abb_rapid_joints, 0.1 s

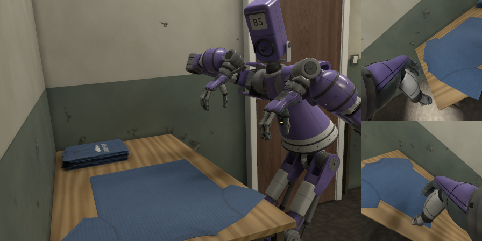R joints 136 27 -81 132 -100 101 -77, 385 -11 1117, 0 0 -100, 100 -1 0, 72, tips 15 3 124, 21 89 126, 4 92 125, -12 92 122. L joints 19 67 43 129 76 -98 22, 380 392 1083, 0 0 -100, -100 1 0, 71, tips 15 -4 124, 21 -89 126, 4 -91 125, -12 -92 122. Torso joints 427. Base. Camera 1013 1213 1361, -34 -91 -21, -93 36 -7
T_ROB_R: MoveAbsJ [136.3,26.8,-80.8,131.7,-100.4,101.4,-76.9], vmax, fine, tool0;
T_ROB_R: g_MoveTo 72.0;
T_ROB_R: Set_thumb [15.1,3.4,124.5];
T_ROB_R: Set_index [21.0,89.2,125.7];
T_ROB_R: Set_middle [4.0,91.6,125.3];
T_ROB_R: Set_ring [-12.5,91.5,121.7];
T_ROB_L: MoveAbsJ [19.4,67.3,43.5,128.6,75.8,-97.7,21.7], vmax, fine, tool0;
T_ROB_L: g_MoveTo 71.3;
T_ROB_L: Set_thumb [15.2,-4.1,124.5];
T_ROB_L: Set_index [21.0,-89.3,125.6];
T_ROB_L: Set_middle [4.1,-91.5,125.3];
T_ROB_L: Set_ring [-12.5,-91.7,121.6];
Set_torso [426.5];
Set_base [0.0,0.0,0.0];

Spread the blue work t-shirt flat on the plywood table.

T_ROB_R: MoveAbsJ [133.5,32.7,-82.7,133.0,-104.7,99.0,-81.5], vmax, fine, tool0;
T_ROB_R: g_MoveTo 51.1;
T_ROB_R: Set_thumb [15.2,16.4,124.5];
T_ROB_R: Set_index [21.0,79.2,125.7];
T_ROB_R: Set_middle [4.0,79.6,125.3];
T_ROB_R: Set_ring [-12.5,79.5,121.7];
T_ROB_L: MoveAbsJ [18.6,66.9,39.4,130.4,73.0,-94.2,23.8], vmax, fine, tool0;
T_ROB_L: g_MoveTo 54.9;
T_ROB_L: Set_thumb [15.2,-10.1,124.5];
T_ROB_L: Set_index [21.0,-79.3,125.7];
T_ROB_L: Set_middle [4.1,-79.5,125.3];
T_ROB_L: Set_ring [-12.5,-79.7,121.6];
Set_base [0.2,0.1,0.0];
